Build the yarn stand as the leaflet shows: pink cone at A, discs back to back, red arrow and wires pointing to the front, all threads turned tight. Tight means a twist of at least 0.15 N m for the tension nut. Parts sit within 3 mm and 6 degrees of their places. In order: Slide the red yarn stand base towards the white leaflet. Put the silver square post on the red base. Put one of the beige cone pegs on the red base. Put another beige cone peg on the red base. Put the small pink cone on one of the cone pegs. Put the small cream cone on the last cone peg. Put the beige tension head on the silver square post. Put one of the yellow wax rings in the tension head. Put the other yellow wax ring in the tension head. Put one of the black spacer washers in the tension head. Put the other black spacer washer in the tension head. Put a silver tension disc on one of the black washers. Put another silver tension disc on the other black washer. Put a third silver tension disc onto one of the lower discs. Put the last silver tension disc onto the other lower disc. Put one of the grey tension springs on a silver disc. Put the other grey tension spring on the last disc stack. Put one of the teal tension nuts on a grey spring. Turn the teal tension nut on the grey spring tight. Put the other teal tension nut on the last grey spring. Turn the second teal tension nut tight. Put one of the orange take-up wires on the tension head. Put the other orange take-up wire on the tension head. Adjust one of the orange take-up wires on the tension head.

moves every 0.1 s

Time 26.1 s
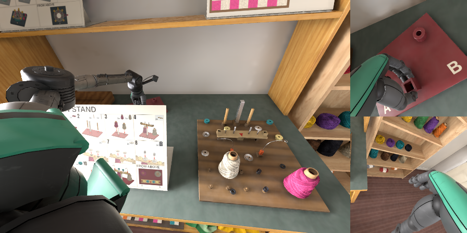C539 R615518225500600500566501575096t515488623i521606624m504606625r487607622l472604602e593528145 L444617410510595472532470410022t515470624i523433625m505433625r490460560l479460555e415536326 E541536

hold
L500500498r500499498l500499498
L502499495
L505499491
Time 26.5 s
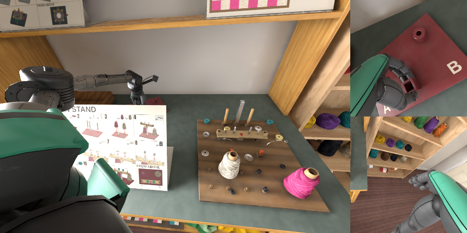C539 R615518225500600500566501575096t515488623i521606624m504606625r487607622l472604602e593528145 L444617410510596472532471410022t515470624i523433625m505432625r491460558l479460553e415535326 E541536

L508499487i498523492r499499499l500499498
L511500483498499500500
L514500479
L517501476497499499500r500499499
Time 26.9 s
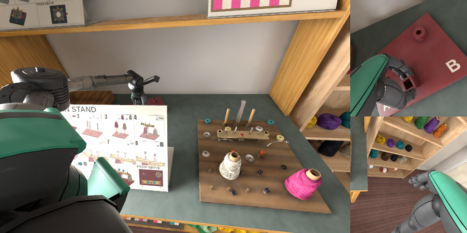C539 R615518225500600499566501575096t515488623i521606624m504606625r487607622l472604602e594528144 L446617406510596474534473410022t515464623i523427626m506426626r490458557l478459551e412535323 E541536

L519501474496499499500
L520501473
L521502472495500499500
L521502472496500498500
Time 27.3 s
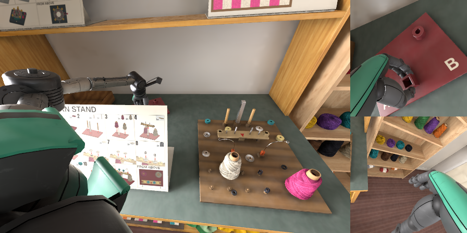C540 R620518229500600499565501576096t515488623i521606624m504606625r487607622l472604602e600528149 L453616405510596475536474411023t515461622i523423626m505423626r490458556l478459551e415535324 E541536

L522502472495499498500
L522502472
L522502472495500498500
L522502472
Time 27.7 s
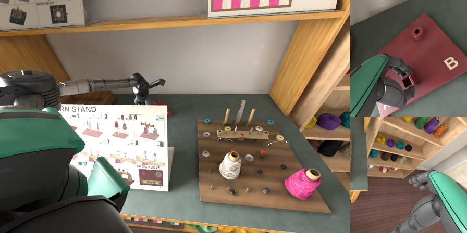C539 R615518225500600499566501575096t515488623i521606624m504606625r487607622l472604602e594528144 L453617396510596476538474411023t515460622i523422626m505422626r490458556l478459551e408535320 E541536

L522502471495500498500
L523503470495500498500
L522503471495500498500
L521503472495500498500
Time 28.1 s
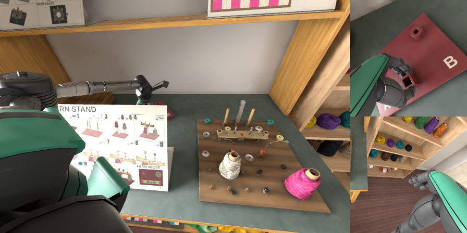C539 R615518225500600499566501575096t515488623i521606624m504606625r487607622l472604602e594528145 L457616390511596476540474412023t516460622i523422626m505422626r490458556l478459551e407536319 E541536

L521503473
L521503473
L520503474495501498500
L518503475495500498500
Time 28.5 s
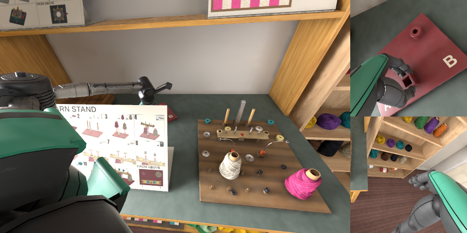C539 R615518225500600499566501575096t515488623i521606624m504606625r487607622l472604602e594528144 L461616385511596476541474413023t516459622i523421626m505422626r490458556l478459551e406536319 E541536

L517503477
L515503480
hold
hold
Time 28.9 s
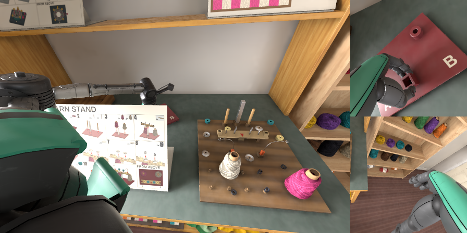C539 R615518225500600499566501575096t515488623i521606624m504606625r487607622l472604602e594528144 L463616382511596476542473413023t516460622i523421626m505422626r490458556l478459551e406536319 E541536

hold
hold
L507503492t503478489i499526495m500524493r500499500
L506504495t501492497i500509499m500508499r500499500
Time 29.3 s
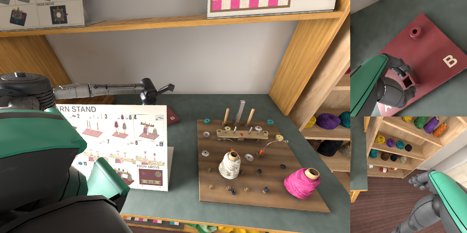C539 R615518225500600499566501575096t515488623i521606624m504606625r487607622l472604602e594528145 L463616382511596475542473413023t516461622i523422626m505423626r490458556l478459551e406536319 E541536

L504505497t500499500i500499500m500499500r500501500
L503505498t500500499i499497500m500498500r500501500
L503505499t500501499i500498500m500498500
Lt500502500i500498500m500498500
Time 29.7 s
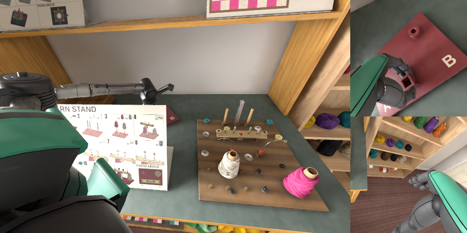C540 R617519225500600500566500575096t515488623i521606624m504606625r487607622l472604602e596529146 L466617384512596473541471414028t516463622i522420626m505420627r490458556l478459551e409536321 E541536

Lt500508501i501495500m500495500r500500501l500501501
Lt500516502m501496499r500502503l501503503
Lt499516502i502496499r500501506l500502505
L501504499
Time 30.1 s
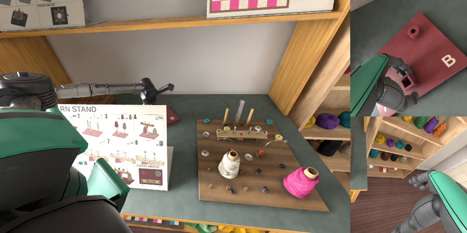C540 R617519225500600500566500575096t515488623i521606624m504606625r487607622l472604602e596529146 L466617384512595473541470414043t516476624i523419626m506417626r490460559l479461553e409536322 E541536

Lm501499499r500500503l500500503
Lt500502501i502498500r500500502l500499503
L503503500t500502500m501499500r500500502 B500499502
L504503501499501499500t500501500r500500502l501500502 B501498504
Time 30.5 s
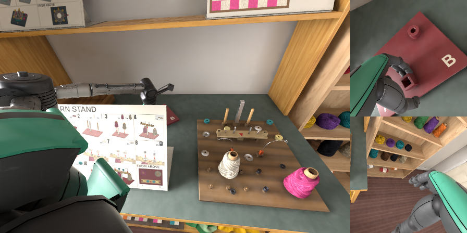C540 R617519225500600500566500575096t515488623i521606624m504606625r487607622l472604602e596529146 L466618384512595473541470414048t515481625i524418625m507416625r490460563l478460558e409536321 E541536

L506503501499502499500r500500502 B502498506
L508503501r500500502l501500501 B502497508
L510503502499503500500m500500501l500500501 B502496510
L510503503499503500500 B503495513
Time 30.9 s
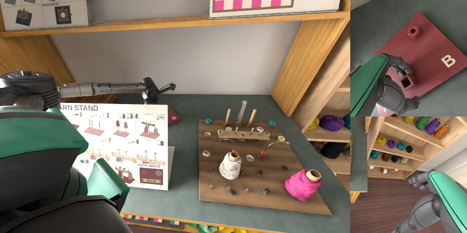C540 R618519226500600500566501575096t515488623i521606624m504606625r487607622l472604602e596528146 L468618384512595472539470413049t515482624i524418625m507417625r490460565l479461559e411536322 E541536

L511503502499504500500i501498501m500500501 B504495515
L513503503499504500500 B504494517
L514503503499504500500 B505493518
L515503503499504499500i500498500 B505493519
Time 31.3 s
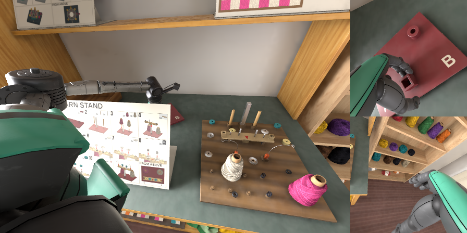C540 R621522224500600500565500576096t515488623i521606624m504606625r487607622l472604602e601532145 L475621382511595472536470412048t515482624i524419626m507417626r490459566l479461559e417540321 E541536

L516504503499504499500 B505492521
L517504503499505500500m499500500 B505492522
L518503503499505500500 B506491523
L519503502499505500500 B506491524
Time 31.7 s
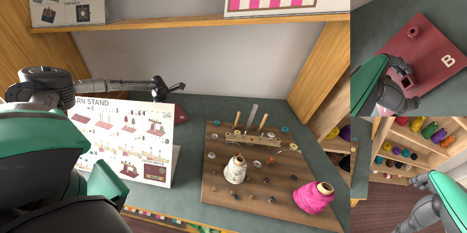C539 R620519229500600500565500576096t515488623i521606624m504606625r487607622l472604602e599529149 L479618389509595471530470410049t515482624i524418625m506418625r490459566l479461559e419537328 E541536

L519503503499505500500 B507490525
L520503502499506500500 B507490526
L520503502499506500500i500499501 B507490526
L521503502499506500500m501500500 B506491527
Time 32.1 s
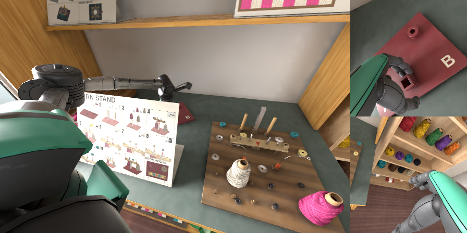C540 R623522225500600500565501576096t515488623i521606624m504606625r487607622l472604602e602531145 L490620386507595470524470408048t515482624i524418625m506418625r490459566l479461559e428539328 E541536

L520503501499506500500 B507490526
L520503501499506500500m500501500 B507490526
L519503500499505500500m500503500e514498505 B507490526
L520503500499505500500m500504500e516498506 B506491526
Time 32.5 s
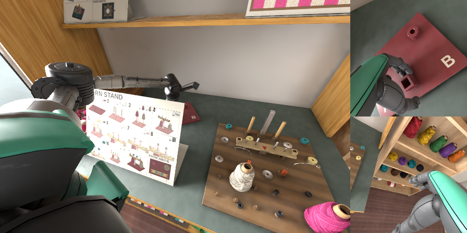C540 R620521228500600500564501576096t515488623i521606624m504606625r487607622l472604602e600530149 L494619390505595470518469406048t515482624i524419626m506419626r490459566l479461559e430538332 E541536

L519503500499505500500i500498500m500505500 B506491525
L518503499499505500500 B506491523
L517503498499505500500m500504499 B506492522
L516503498499505500500m500505499 B505492522
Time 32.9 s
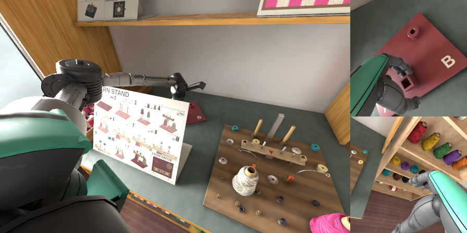C540 R622522227500600500565501576096t515488623i521606624m504606625r487607622l472604602e601531147 L504620389503595470511469405046t515481624i523419626m506421626r490459566l479461559e438539334 E541536

L515503498499504500500i501497499 B505493520
L513503498499504500500m500505499 B505493519
L512503498500504500500 B504494517
L512502498500503500500m500506499 B503494515
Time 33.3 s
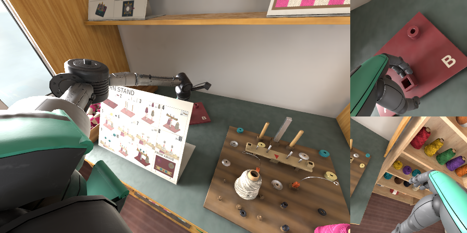C540 R621522226500600500565501576096t515488623i521606624m504606625r487607622l472604602e600531147 L509621389502595469505469405046t515481624i524419625m507422625r490459566l479461559e442539335 E541536

L510502497499502501500 B503495513
L508502497499502500500i500497501 B503495511
L507502498499502500500 B502496509
L505502498i500497501m499506499 B502497507
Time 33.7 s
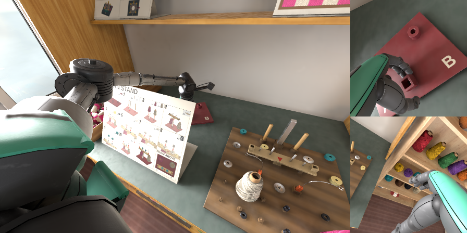C540 R619520225500600500565501576096t515488623i521606624m504606625r487607622l472604602e598530146 L511619388501595469502469405046t515481624i524419625m507422625r490459566l479461559e443538335 E541536

L503502497 B501499505
L502503498499501500500m499507499
hold
hold
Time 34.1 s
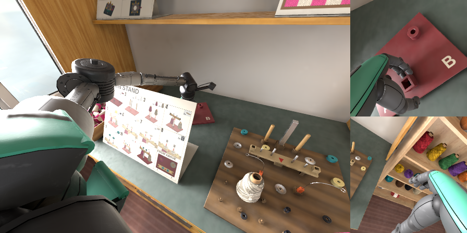C540 R624518224500600500565501576096t515488623i521606624m504606625r487607622l472604602e603527144 L516617386501595469501469405045t515481624i524420625m506423626r490459566l479461559e448536333 E541536

Li500496500
Li500495500
Lm500507499
L499502497
hold
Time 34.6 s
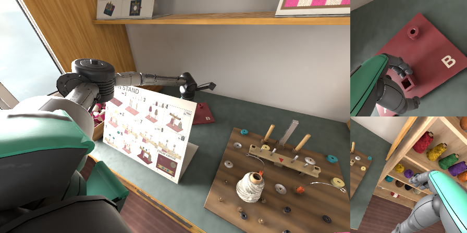C540 R619520225500600500566501575096t515488623i521606624m504606625r487607622l472604602e598530146 L513619388500595469500469405046t515481624i523419625m506422626r490459566l479461559e444538335 E541536

Lm500507498
hold
Lm500508498
L500500500500500500500i501495501 E497500
E479502
E449505
E418508
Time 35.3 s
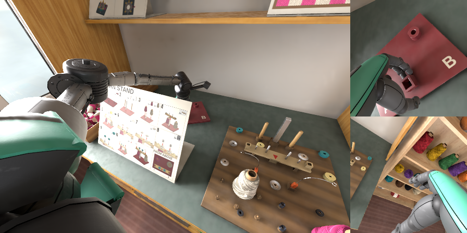C540 R624518228500600500563501578096t515488623i521606624m504606625r487607622l472604602e606527147 L511616387502595470504470405046t515481624i524418626m507424625r490459566l479461559e444535331 E538536

Li500497500 E400510
E403509
Li500497499 E429507
hold
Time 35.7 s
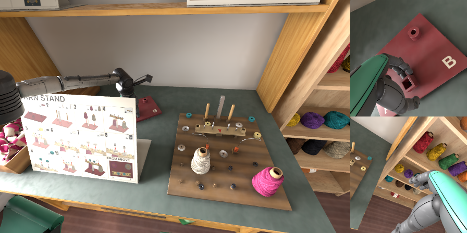C544 R611520271500600499531501595096t515488623i521606624m504606625r487607622l472604602e622530190 L449619380512595472537470412046t515481624i524418626m507424625r490459566l479461559e406538305 E516538

hold
Li500498500
Lm499506498
hold
Li500499500
hold
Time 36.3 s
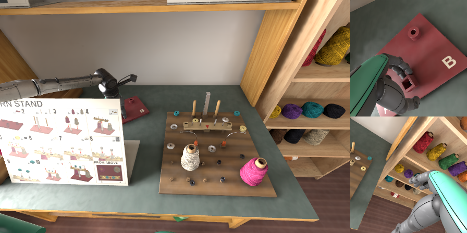C544 R605515288500600499521501598096t515488623i521606624m504606625r487607622l472604602e624524207 L433614379515595474546470417046t515481624i524417625m506424625r490459566l479461559e398533299 E512539

L501495498i501500500m500505498
L501487498
L502473499i500501500m500505499
L504461499501501500500i500503500
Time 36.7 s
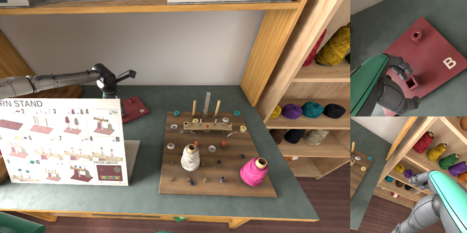C544 R605515288500600499521501598096t515488623i521606624m504606625r487607622l472604602e624524207 L433607379515595474546470417045t515481624i524417625m506425624r490459566l479461559e397531298 E512539

L509450499502504500500i499505500
L513445499503505501500i500505500m500500501
L520447500503506501500i500505500m500497501e501483500
L527455500503507501500e505481502
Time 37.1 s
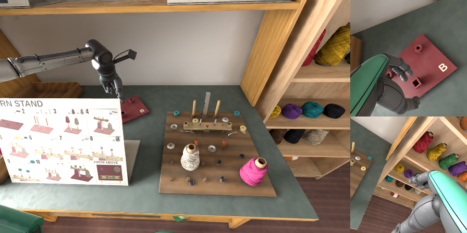C544 R608518284500600499522501598096t515488623i521606624m504606625r487607622l472604602e626528203 L443590377512597477540474412041t515482624i524423625m506427625r490459566l479461559e398529295 E512539

L535467500503508501500m500497500e511486508
L541478500503507501500e514491510
L548492499503507501500e519495514
L554501500504508501500
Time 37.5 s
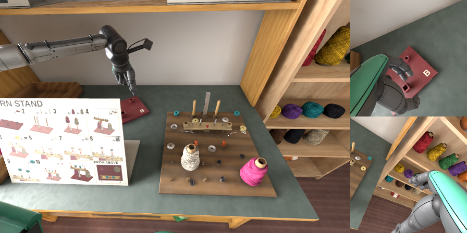C544 R608518284500600499522501598096t515488623i521606624m504606625r487607622l472604602e626528203 L459583377508598480531479407042t515482624i524424625m506424625r490459566l479461559e403525299 E512539

L557512499504508501500
L556520499504507501500
L550526499503505500500
L543528500503503500500e529508515
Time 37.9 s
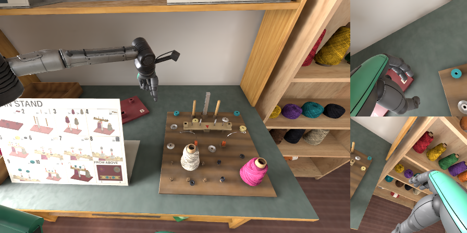C544 R605515288500600499521501598096t515488623i521606624m504606625r487607622l472604602e624524208 L477588379506599484524483404042t515482624i524424625m506424625r490459566l479461559e412523308 E512539

L530526500502502500500e523506511
L517520500
L506512500
hold
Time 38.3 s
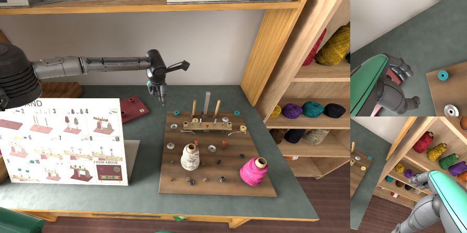C544 R605515288500600499521501598096t515488623i521606624m504606625r487607622l472604602e624524207 L483595379505599485522485404042t515482624i524424625m506424625r490459566l479461559e418525311 E512539

hold
hold
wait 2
Lt500505501i499494502m500507497
Lt500515502i496484502m499521485
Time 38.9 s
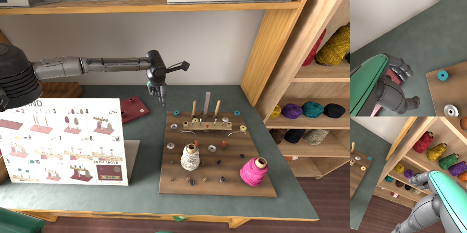C544 R605515288500600499521501598096t515488623i521606624m504606625r487607622l472604602e624524207 L483595379506599486522485404043t515482625i524423626m506426624r490459566l479461559e419525311 E512539

Lt500524500i494476500m500531465
Lt500525498i493477497m500524457
Lt500517497i494486496m501510468
Li497494498m501502486
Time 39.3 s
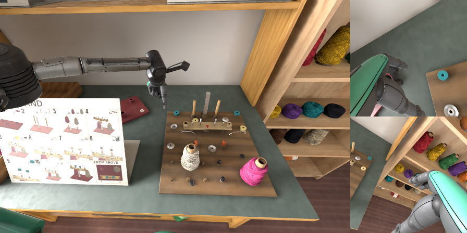C544 R605515288500600499521501598096t515488623i521606624m504606625r487607622l472604602e624524207 L483595379506599486522485404068t515510624i516397625m506456581r490459566l479461559e419525311 E512539

Lm501501494
Lm500500496
L501498500t500496501i500505501m500500497
L503493500t500490501i499511501
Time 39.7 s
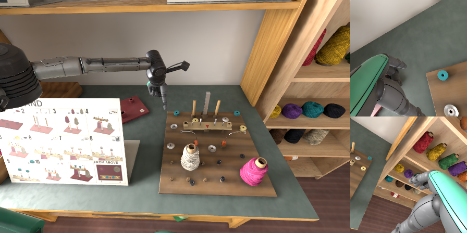C544 R605515288500600499521501598096t515488623i521606624m504606625r487607622l472604602e624524207 L483594379506599485522485404070t515511623i515397625m506456574r490459566l479461559e419525311 E512539

L508486500t500488501i500512501
L520478499501502500500t500487500i500508499
L534473499502504501500t500488500i500509499
L545471499504507501500t500488500i500511500
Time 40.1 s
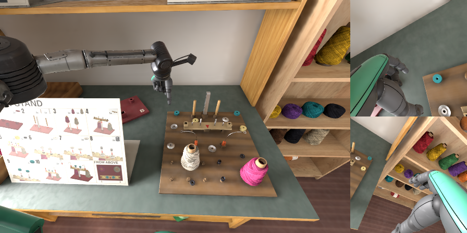C544 R605515288500600499521501598096t515488623i521606624m504606625r487607622l472604602e624524207 L491587379505599487520486403047t515496624i515411625m506457574r490459566l479461559e423523312 E512539

L552474500505509501500t500487500i500513500e536488507
L555478499506511502500t500488500i500513500
L556480499507512502500t500490500i500512500
L556484499507511501500t500491500i500505500
